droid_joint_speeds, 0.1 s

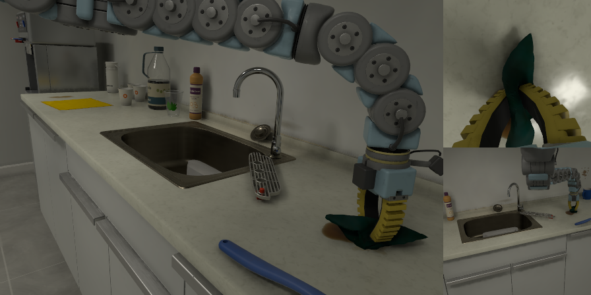R joints 26 28 14 0 4 -26 -26, 593 -522 171, 4 -5 -100, -48 -88 2, 5. Torso joints 255. Base. Camera 67 -727 467, 60 74 -30, 78 -62 5

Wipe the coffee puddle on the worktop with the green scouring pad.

[-0.09, 0.00, -0.08, 0.01, -0.04, -0.01, 0.26, 0.92, 0.000, 0.000, 0.000, 0.00]
